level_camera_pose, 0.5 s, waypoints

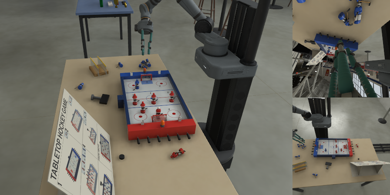R 1 615 1456, -1 74 -67, 48 59 65, 34. Base. Camera 739, 1 55 83, 100 -1 0
R500654614499574433548559565034 B500500500

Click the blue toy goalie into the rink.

R500661631518561423501579562034
